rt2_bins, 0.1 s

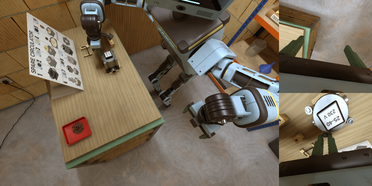R 515 -148 146, 0 0 -100, 36 93 0, 13. L 307 463 231, 0 0 -100, 0 100 0, 110. Base. Camera 589 470 838, -21 -36 -91, -89 46 3

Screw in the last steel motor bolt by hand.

0 128 128 128 128 128 139 225 128 128 128 128 128 128 0 128 128 128
